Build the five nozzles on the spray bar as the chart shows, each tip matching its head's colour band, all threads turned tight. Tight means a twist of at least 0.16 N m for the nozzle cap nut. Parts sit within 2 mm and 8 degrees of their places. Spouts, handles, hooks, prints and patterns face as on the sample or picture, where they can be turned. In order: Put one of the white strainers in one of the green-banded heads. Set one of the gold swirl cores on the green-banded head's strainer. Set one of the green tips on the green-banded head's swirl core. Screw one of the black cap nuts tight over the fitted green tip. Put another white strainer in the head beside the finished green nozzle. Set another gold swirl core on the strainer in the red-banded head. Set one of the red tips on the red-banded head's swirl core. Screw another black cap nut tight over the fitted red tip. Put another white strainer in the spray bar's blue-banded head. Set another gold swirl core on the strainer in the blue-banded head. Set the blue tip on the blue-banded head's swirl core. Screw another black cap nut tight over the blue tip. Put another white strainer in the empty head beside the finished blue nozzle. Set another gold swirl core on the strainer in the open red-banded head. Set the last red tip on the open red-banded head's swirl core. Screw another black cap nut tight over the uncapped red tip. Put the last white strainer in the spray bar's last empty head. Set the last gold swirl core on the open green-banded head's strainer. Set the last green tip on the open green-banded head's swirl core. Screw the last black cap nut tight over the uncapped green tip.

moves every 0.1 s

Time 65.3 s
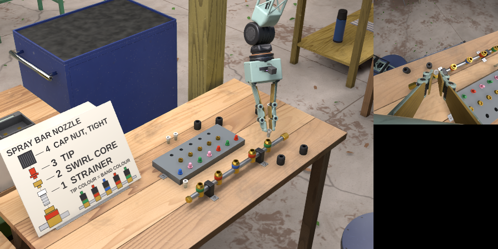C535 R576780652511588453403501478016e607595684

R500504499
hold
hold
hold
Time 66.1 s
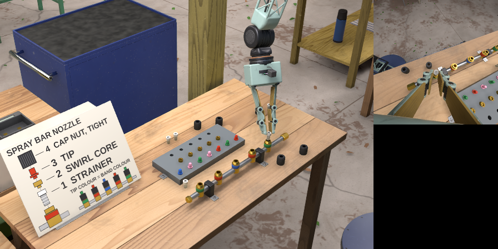C535 R576782652511587453403501478016e605597684

R500505500
R500506500
R500507500
R500507500500500501500
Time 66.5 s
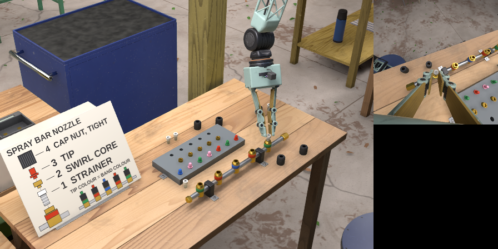C535 R576785652511587453403500478016e604599684

R500507500
R500507501
R500507500
R500506500
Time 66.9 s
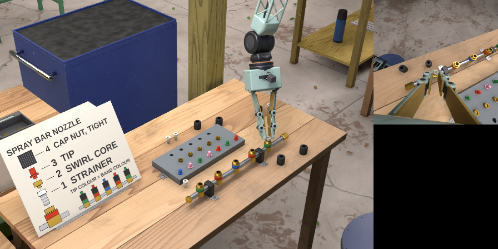C535 R576788652511587453403500478016e602602685

hold
hold
hold
R500500500500500500514
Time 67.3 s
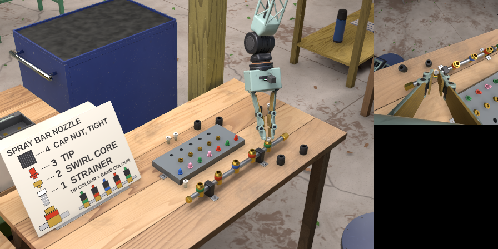C535 R576788652511587453403500478016e602602685

hold
hold
hold
hold
hold
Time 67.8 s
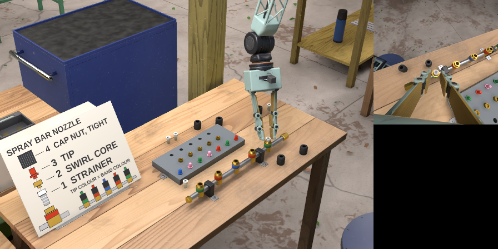C535 R576789652511587453403500478030e602602685

R498494500
R496488501501502499500
R492485503503508496500
R489488504505516492500
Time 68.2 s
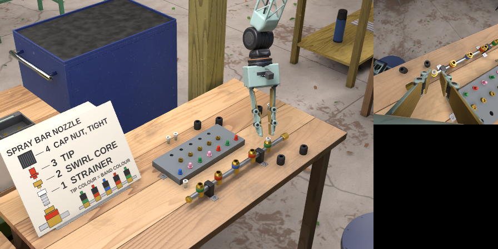C535 R573784653510588454401504486030e604599684

R486490504507522490500
R485491504508525489500
R483493505508526489500
R482495506508527489500
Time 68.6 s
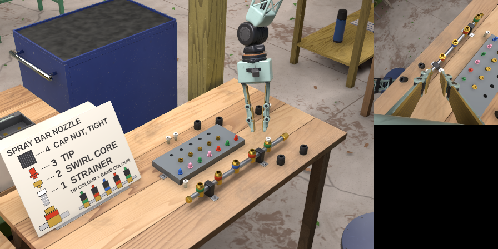C535 R566780655509592461405520524030e606595680

R482496506508528490500
R482496506509528491500
R483498506509528492500
R482499505508528493500
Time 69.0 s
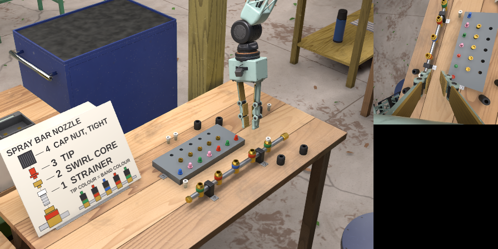C535 R559779657507595469427526563030e607594676

R483500506508528493500
R483500506508528494500
R482501505508528494500
R483502505508528495500
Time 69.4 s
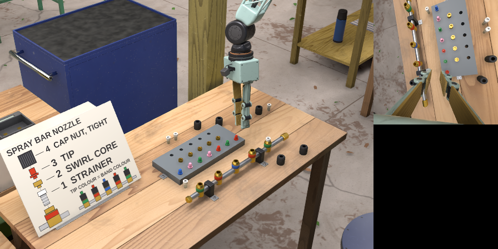C535 R551779660506597477462523589030e606595673

R482503506507529496500
R483503506507529496500
R483504506507528497500
R483505505508528497500
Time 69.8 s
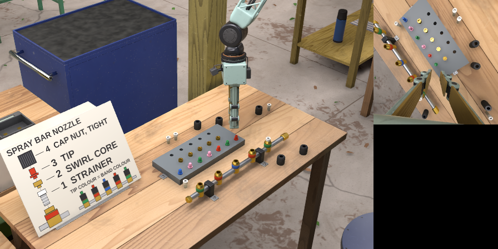C535 R544781662504599485504515599030e603597670

R484506505507529498500
R483508506507529499500
R484510506507528499500
R484510505507528500500
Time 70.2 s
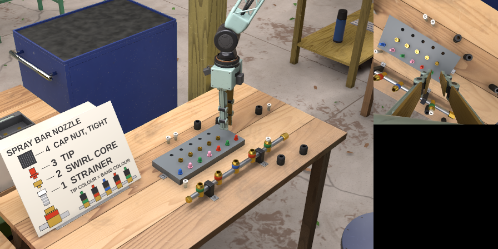C535 R537784665502600493545505589030e600601667

R486512504506527501500
R488514504505524501500
R490516504504517501500
R493517502503510501500
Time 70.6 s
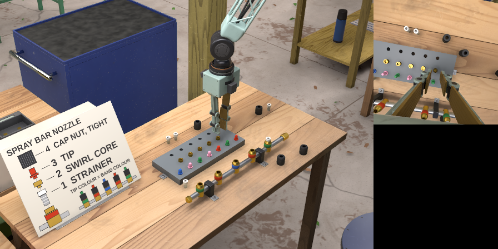C535 R532791666501600499570500572030e596606664

R496514501502505501500
R498510500
R499506500
hold
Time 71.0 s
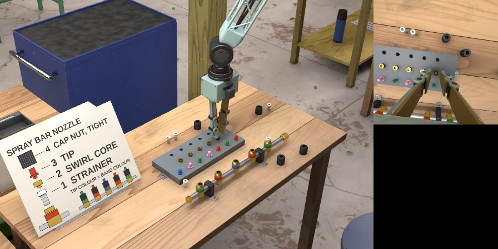C535 R531794666501600500572499570030e594610663

hold
R500504500
R500509500
R500511500
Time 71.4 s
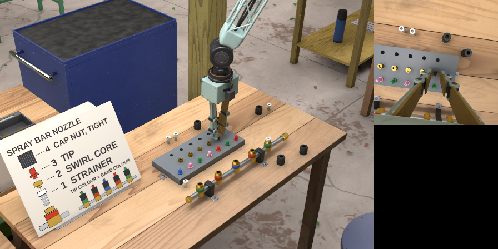C535 R531797666500600500572499570030e593611663

R500509500
R500506500
R500504500
hold
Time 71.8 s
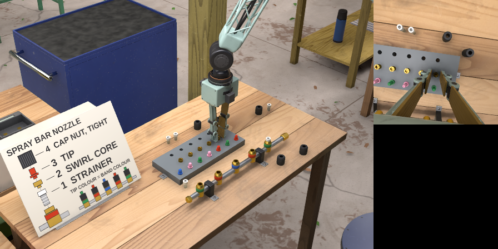C535 R531799666500600500572500570030e591613663

R500501500500500500483
hold
hold
hold
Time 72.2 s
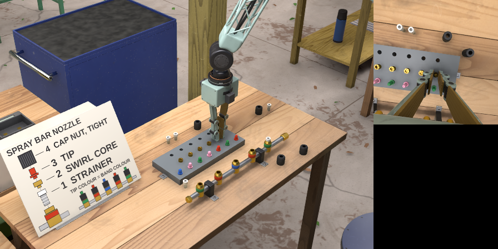C535 R531799666500600500572500570017e591614664

hold
hold
R501493500500500500495
R502485500
R507475497
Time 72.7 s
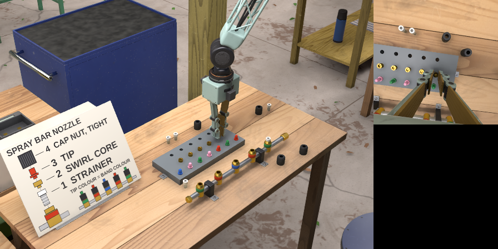C535 R532795666500600500572500570017e593611663

R513471494
R524470490
R532473487
R537477484
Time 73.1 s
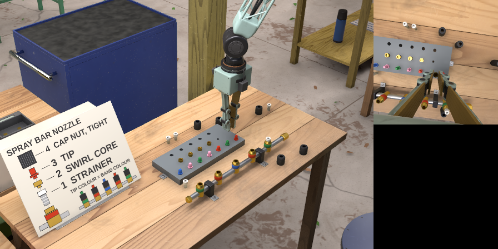C535 R543783662498600501572501570017e602598661

R540481483
R542486483
R543490482
R543493482
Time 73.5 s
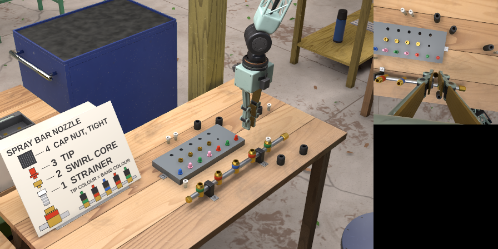C535 R561777654498600501572501570017e611587656

R542497482
R537502484
R530507488
R519510493
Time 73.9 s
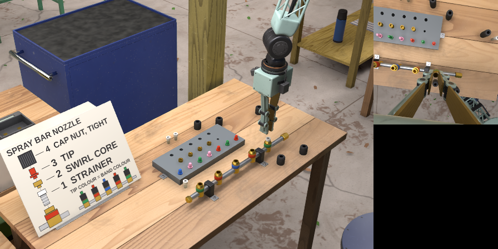C535 R575778649499600501572500570017e616583651

R509511496
R503507499
hold
hold
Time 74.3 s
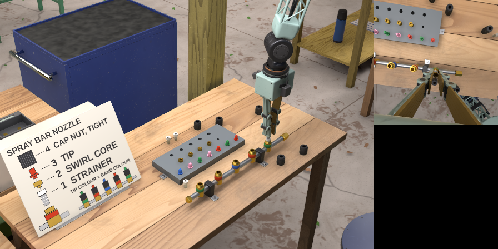C535 R577781648500600500572499570017e614584650

hold
R500503500
R500506500
R500507500
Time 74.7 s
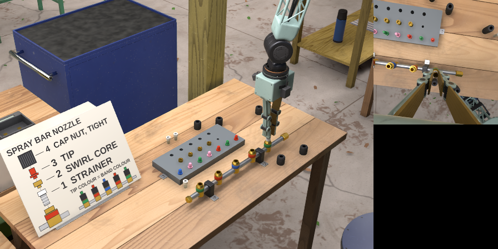C535 R577782648501600500572499570017e613585650

R500506500
R500505500
R500505500
R500503500
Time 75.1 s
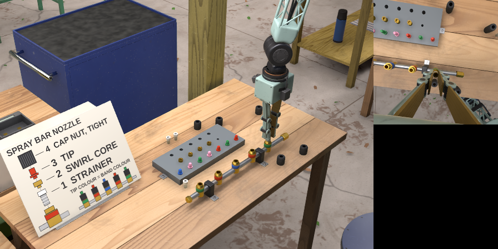C535 R577785648500600500572499570017e611587650

hold
hold
R500500500500500500513
hold
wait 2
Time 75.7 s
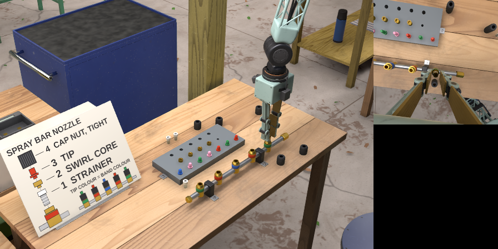C535 R577785648500600500572500570030e611587650

hold
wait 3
R500492500
R498483500
R486482504
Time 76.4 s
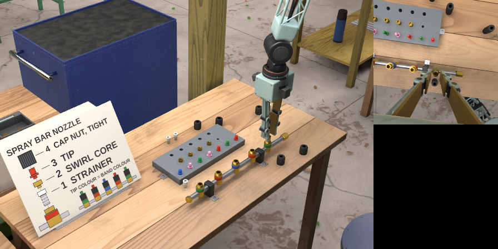C535 R576781648500600500572500570030e614585650

R472489508500500500496
R463498510
R463503510
R462508510
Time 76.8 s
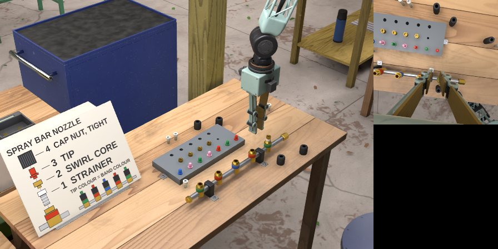C535 R563779651501600500572499570026e611587653

R462511511
R464513510
R465516509
R470519508
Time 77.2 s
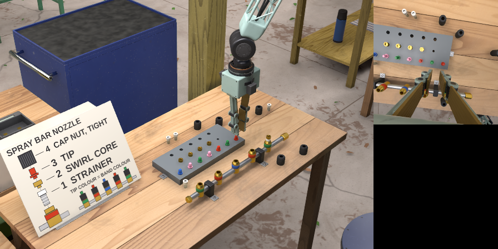C535 R547784656502600500572499570026e603597656

R476519507
R485517504
R493514502
hold
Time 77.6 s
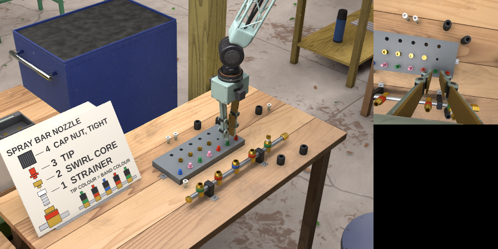C535 R540791657502600500572499570026e597604657

R500502500
hold
hold
R500506500
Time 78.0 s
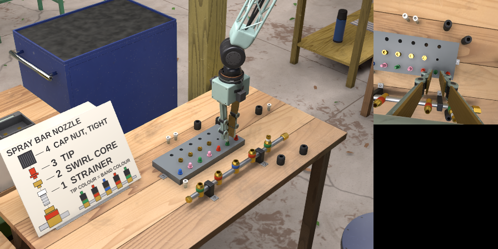C535 R540792657500600500572500570026e597604657

R500512500
R499515500
R500512500
R500507500
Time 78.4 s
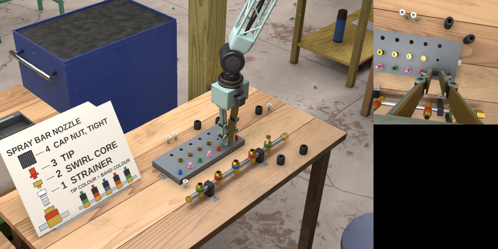C535 R540797657500600500572499570026e595608657

R500505500
hold
hold
R501500500500500500482
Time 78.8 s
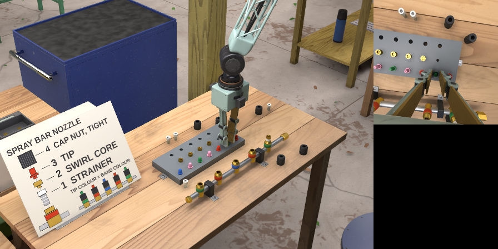C535 R540798657500600500572500570026e594609657

hold
hold
hold
hold
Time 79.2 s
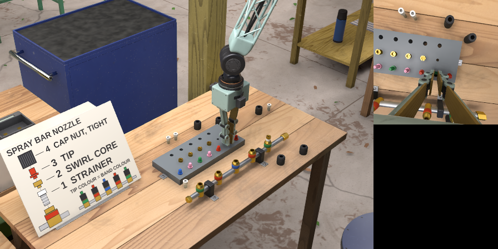C535 R540798657500600500572500570011e594609657

hold
R500500500500500500497
R500500500500500500497
R500500500500500500497
R500500500500500500497
R500500500500500500497
R500500500500500500497
R500500500500500500497
R500500500500500500497
R500500500500500500497
R500500500500500500497
R500499500500500500497
R500493500500500500497
R501486500500500500497
R505476499500500500497
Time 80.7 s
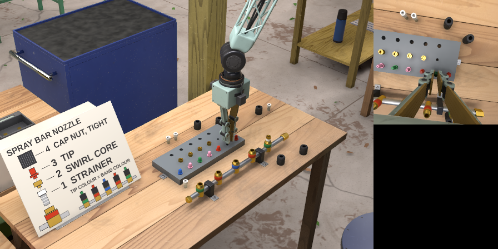C535 R540794657500600500572500570011e596607657

R510469497500500500497
R521465494500500500497
R531466492500500500504
R539471490500500499500
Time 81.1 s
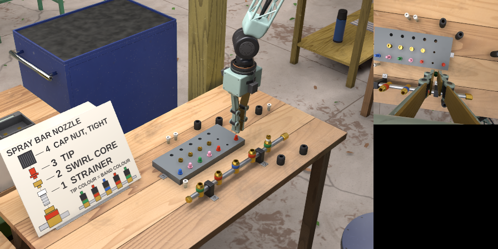C535 R550780655498600500572501570011e606593656

R542477488
R545484487
R546490487
R539499489
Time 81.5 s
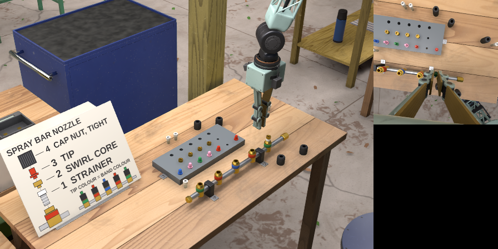C535 R569774650498600501572501570011e617582652

R531506491
R519510495
R510510497
R503507499
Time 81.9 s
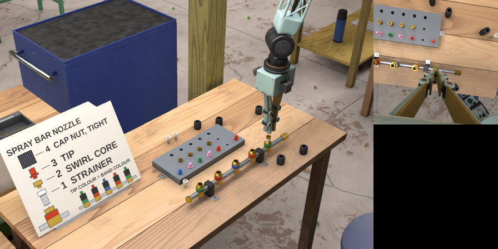C535 R577777648500600500572500570011e617581650

hold
hold
hold
R500503500
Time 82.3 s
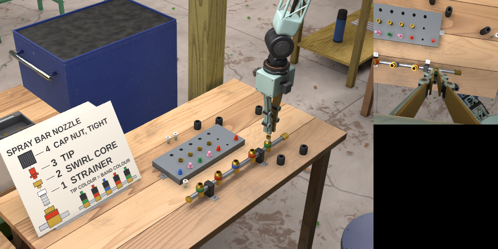C535 R577778648500600500572500570011e617582650

R500506501
R500507501
R500506500
R500505500
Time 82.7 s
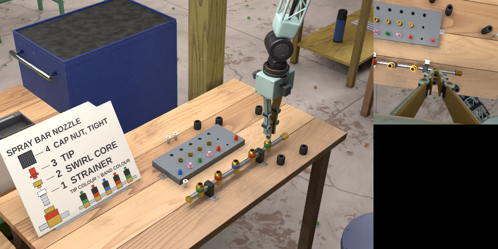C535 R577781648500600500572500570011e615584650

R500505500
hold
hold
R500501500500500500515
hold
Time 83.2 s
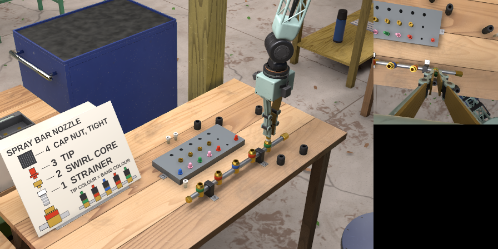C535 R577781648500600500572500570011e614585650

hold
hold
hold
hold
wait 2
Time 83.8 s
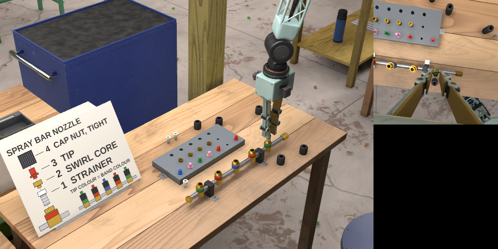C535 R577782648500600500572500570026e614585650

R500491500
R502483500500498500500
R511481501500489500500
R521486503500478500516
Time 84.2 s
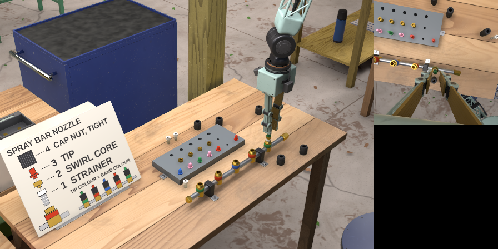C535 R579776648500600500567500574026e618580651

R528495504500468500500
R530503503500462499500
R529509503500460499500
R528511503500460499500
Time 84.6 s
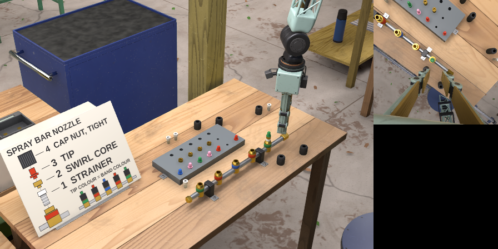C535 R590776650499600500520500598042e621578652

R529512504500460499500
R527515503501459499500
R523514503501463499500
R518511502500472499500
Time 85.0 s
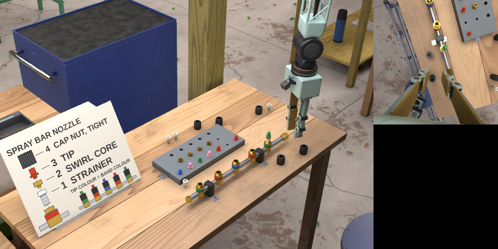C535 R602782652499600500462499593042e618581652

R513508502500479499500
R511508502500482499500
R511509501500482499500
R513514502501477500500
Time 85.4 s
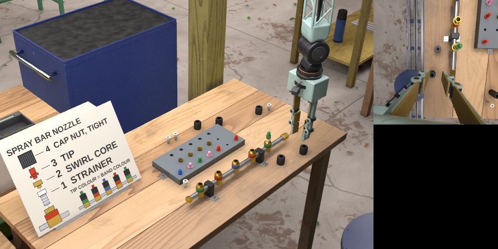C535 R607786652500600499436500577042e615583653

R517520502501470500500
R516522503501468500500
R511521502501472500500
R505511501500485500500
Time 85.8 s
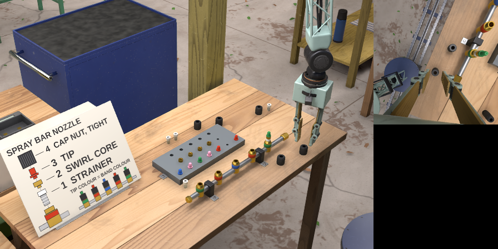C535 R612794653500600500412500547042e608591653

R501502500
hold
hold
R500506499
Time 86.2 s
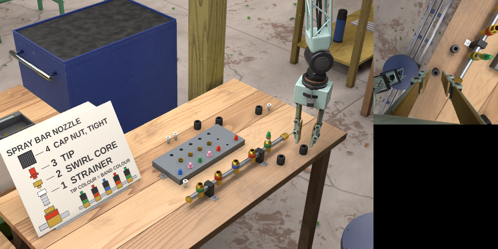C535 R613794653500600500410500543042e607592653

R500512500
R500515500
R500512500
R500510500
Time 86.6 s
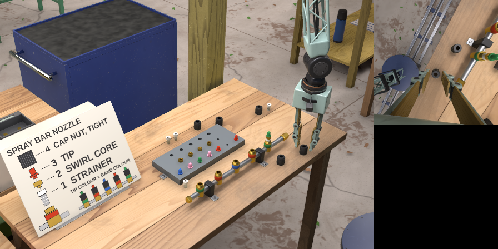C535 R613800653500600500410500544042e603598653

R500508500
R500505500
R500503500
R500502500
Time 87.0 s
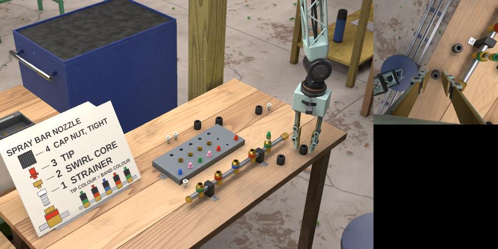C535 R612802653500600500410500543042e600600653

hold
R501500500500500500478
R500500500
hold
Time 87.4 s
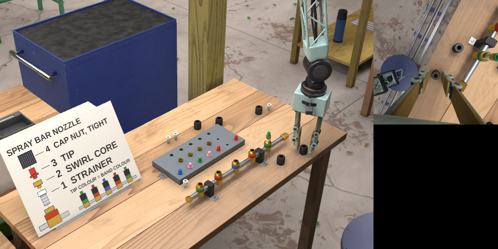C535 R613803653500600500410500544036e600601653

hold
hold
hold
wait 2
R500493500
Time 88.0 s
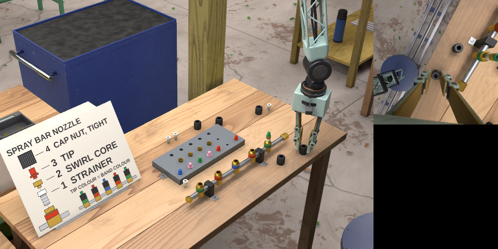C535 R612803653500600500410500544029e600601653

R500485500500498500500
R498474500500489500500
R495468499500480500500
R492469499500475499500
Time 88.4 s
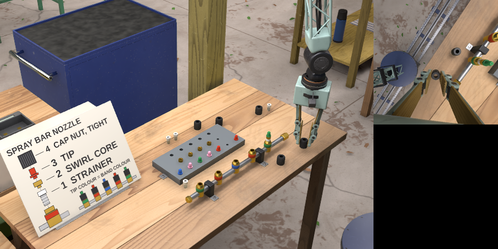C535 R612793653499600500404499529029e609590653

R490474499500474499500
R488477499500473500500
R484476498500471500500
R479474497500467500500
